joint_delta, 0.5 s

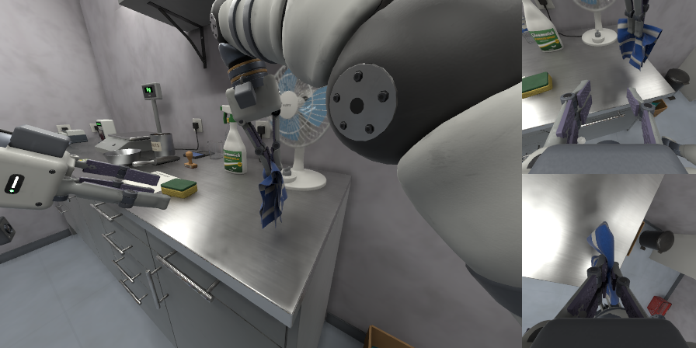R joints 162 -18 0 26 -2 -115 32, 480 -113 1063, -4 -28 -96, -35 -90 27, 5. L joints 144 64 91 118 -65 -47 -2, 442 98 1039, 46 -74 -50, -86 -52 -2, 59. Torso joints 363. Camera 164 -20 1160, 92 -20 -34, -21 -98 0

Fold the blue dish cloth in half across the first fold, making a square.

R530548562503522502714502 L475505462610342682647500
